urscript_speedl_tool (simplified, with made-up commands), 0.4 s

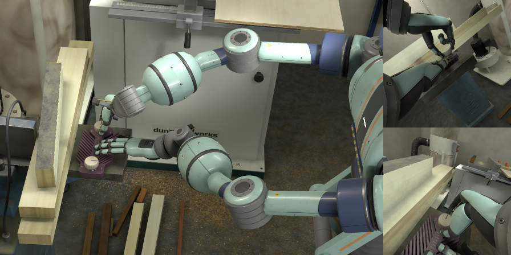R -185 1213 1335, -36 93 -2, -5 0 100, 22, tips 14 20 124, 15 69 125, 6 45 63, -10 43 56. L -99 1283 1249, -30 95 7, 92 31 -23, 31, tips 55 -104 75, 27 -144 96, 4 -154 101, -18 -145 97. Camera 2108, 4 67 74, 100 -6 0

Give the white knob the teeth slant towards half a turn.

right: speedl(in_tool([0.002, 0.002, 0.000, 0.24, -0.18, -0.76]), a=5)
right: rq_move(173)
right: set_thumb([0.000, -0.020, -0.001])
right: set_index([-0.001, 0.019, 0.000])
right: set_middle([0.000, -0.002, 0.013])
right: set_ring([0.000, -0.002, 0.010])
left: speedl(in_tool([0.000, 0.000, 0.000, 0.00, 0.00, 0.00]), a=5)
left: rq_move(214)
left: set_thumb([0.000, 0.000, 0.000])
left: set_index([-0.003, 0.001, 0.002])
left: set_middle([0.000, 0.000, 0.000])
left: set_ring([0.000, 0.000, 0.000])
